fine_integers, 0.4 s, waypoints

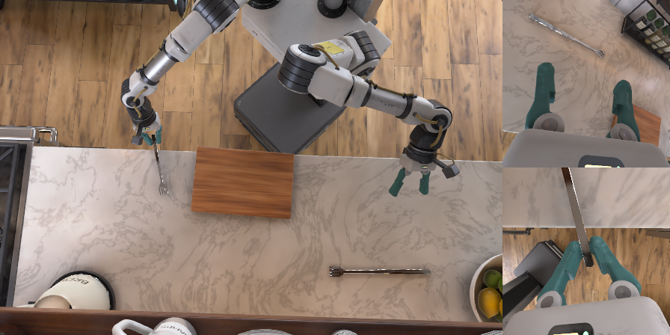R 609 -81 24, 24 39 -89, 86 -52 0, 9. L 231 520 246, 61 51 -61, 76 -60 26, 72. Camera 601 336 1243, -12 -12 -99, -73 68 1
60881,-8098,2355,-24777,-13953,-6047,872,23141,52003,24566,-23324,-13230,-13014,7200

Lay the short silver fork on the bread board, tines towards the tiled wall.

56691,-2053,7502,-25497,-12961,-6244,0,23063,52034,24564,-23318,-13230,-13035,7200
